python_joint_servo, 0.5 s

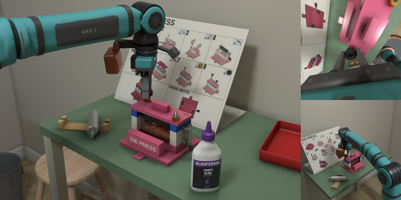R joints 28 7 83 0 90 -135, 651 -311 143, 0 0 -100, -96 -29 0, 34. Camera -274 -767 578, 82 40 -41, 43 -90 -1
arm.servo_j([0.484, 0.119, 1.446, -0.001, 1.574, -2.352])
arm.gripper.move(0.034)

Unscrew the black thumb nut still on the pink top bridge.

arm.servo_j([0.483, 0.119, 1.445, -0.001, 1.575, -2.921])
arm.gripper.move(0.026)
